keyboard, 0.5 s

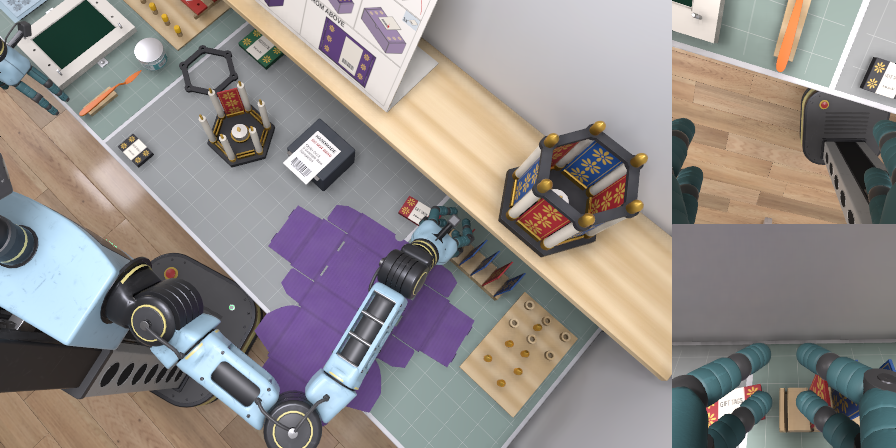R 239 984 286, 56 59 58, 71 0 -70, 16, tips 19 -16 131, 19 16 131, -19 16 131, -19 -16 131. L -650 964 578, 0 100 0, 88 0 -47, 112, tips 19 66 131, 19 -66 131, -19 -66 131, -19 66 131. Base. Camera 1154, 0 96 28, 100 0 0

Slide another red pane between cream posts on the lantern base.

R> d18 f2 s12
